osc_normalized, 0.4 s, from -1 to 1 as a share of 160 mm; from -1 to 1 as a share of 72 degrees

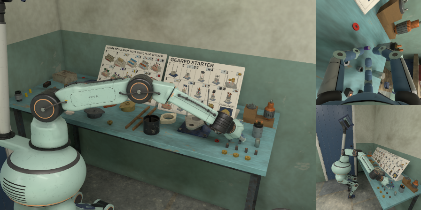R 413 -692 35, 79 -19 -58, 8 -91 40, 24, tips 0 -20 146, 18 10 146, -18 10 146. Base. Camera -875 -868 783, 81 38 -44, 43 -90 1

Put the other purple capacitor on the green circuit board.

[0.027, -0.007, -0.009, 0.000, 0.000, 0.000, 0.65, 0.000, 0.000, 0.000, 0.000, 0.000, 0.000, 0.000, 0.000, 0.000, 0.000, 0.000, 0.000]
